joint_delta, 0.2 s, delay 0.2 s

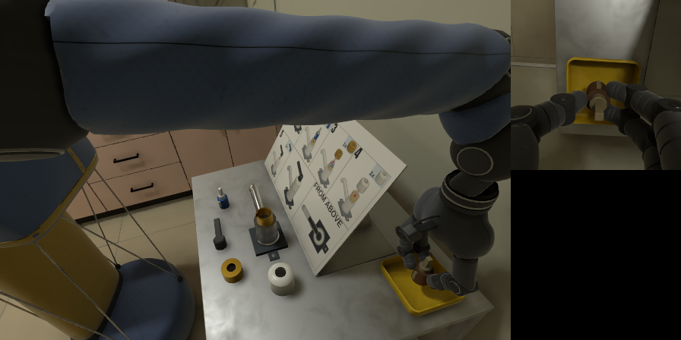R joints 108 20 -131 54 -71 34 19, 1016 -317 81, -1 0 -100, -24 97 0, 18, tips 0 -21 176, 15 20 178, -15 18 178. Torso joints 636. Base. Camera 767 -581 561, -8 77 -63, 99 1 -12

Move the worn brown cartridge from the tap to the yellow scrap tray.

R498501501502502498502485t500512496i500490497m500489496 B500500500
